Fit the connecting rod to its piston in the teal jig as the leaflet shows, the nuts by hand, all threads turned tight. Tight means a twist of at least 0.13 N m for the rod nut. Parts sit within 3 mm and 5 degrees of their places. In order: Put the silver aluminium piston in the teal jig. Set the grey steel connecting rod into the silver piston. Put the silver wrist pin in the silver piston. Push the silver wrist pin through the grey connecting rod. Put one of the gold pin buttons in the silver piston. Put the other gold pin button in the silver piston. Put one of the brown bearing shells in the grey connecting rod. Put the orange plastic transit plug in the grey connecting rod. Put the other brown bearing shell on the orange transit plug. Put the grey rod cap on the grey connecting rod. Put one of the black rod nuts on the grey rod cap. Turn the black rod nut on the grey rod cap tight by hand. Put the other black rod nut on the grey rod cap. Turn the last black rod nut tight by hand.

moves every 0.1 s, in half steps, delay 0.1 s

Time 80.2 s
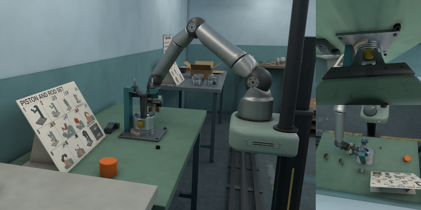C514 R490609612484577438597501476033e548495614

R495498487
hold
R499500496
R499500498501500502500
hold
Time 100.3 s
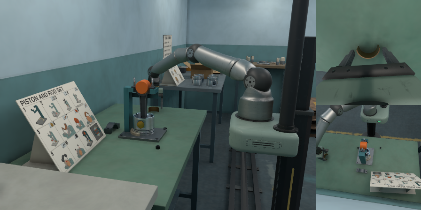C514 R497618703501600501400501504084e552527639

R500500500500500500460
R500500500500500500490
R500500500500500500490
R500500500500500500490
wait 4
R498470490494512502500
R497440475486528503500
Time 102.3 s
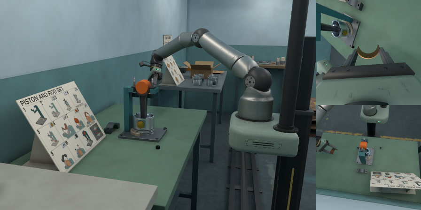C514 R493582667484581443478553582067e557507634

R493444421449558458500
R493442421448554454500
R493444421446550450500
R494446419445544446500
R494450419446538444500
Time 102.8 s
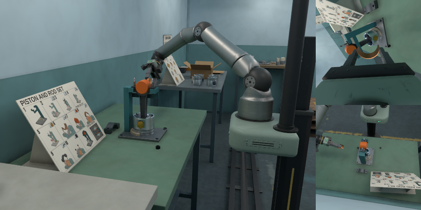C514 R491566645478555419545579541067e559499630

R492452419445534442500
R493454417444530438500
R493462417444524438500
R493472415445518436500
R493484417445514436500e496494491
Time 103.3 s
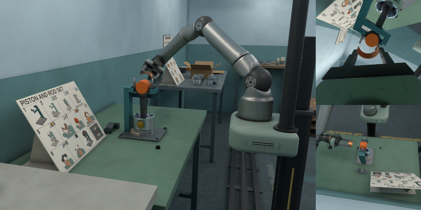C514 R489554621475521406588545486067e559493624

R495500431452508443500e497506503
R498514449462502457500e496516512
R498514473478500476500e498514511
hold
hold
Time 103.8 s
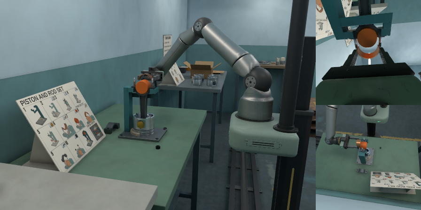C514 R488555607474498404596500474067e558495624

hold
R492502475
R486506452502502499500
R486512458
R493518477
R496524491
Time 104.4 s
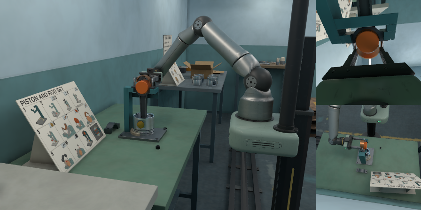C514 R486556600473499404596500473067e556493622

R499524496
R500514500
hold
hold
R500500500500500500510
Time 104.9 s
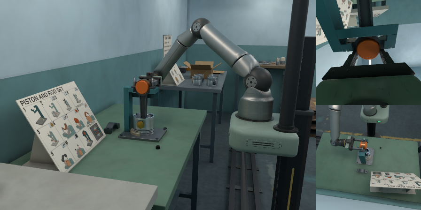C514 R486561599473499404596500473067e555496623

R500500500501500502508
hold
R500500500500500500500
R502502516502500499500
R502504544507500497500
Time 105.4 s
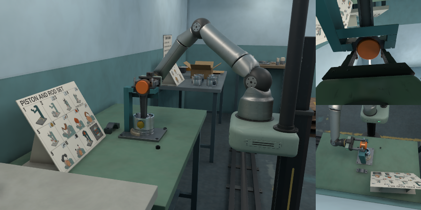C514 R486561599473499404596501473075e555496623

R488520569521500494500
R464546583539502489500
R440560577550502485494
R429566571556500483500
R421570563556500483495
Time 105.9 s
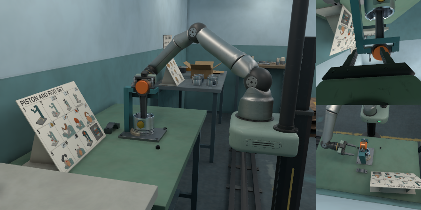C514 R477571618474532409596500473069e551501624

R414574550556502483500
R414580527556504485495
R416582500556504485500
R426580475556502485497
R436576452556502485500
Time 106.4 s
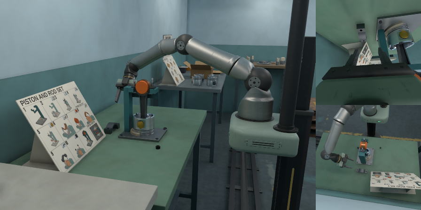C514 R454592626482577438596499471056e535515615

R453560441551502487500
R470544445541502490500
R484526463528502494500
R493510481
R499502496
